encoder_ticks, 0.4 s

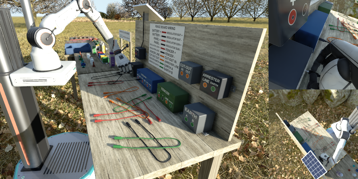R joints -50 52 88 150 -67 2, 584 362 29, 31 12 -94, 28 -96 -3, 0, tips 23 53 154, 27 78 157, 9 64 88, -14 61 79, -32 60 72. Torso joints 591. Base. Camera 522 -1000 495, 7 91 -42, 100 -7 0
1484,2644,3054,3753,1282,2073,0,23,53,154,27,78,157,9,64,88,-14,61,79,-32,60,72,591,0,0,2048

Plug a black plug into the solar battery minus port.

1492,2656,3028,3757,1276,2060,0,29,77,140,31,55,141,9,64,88,-15,61,79,-31,60,71,591,0,0,2048
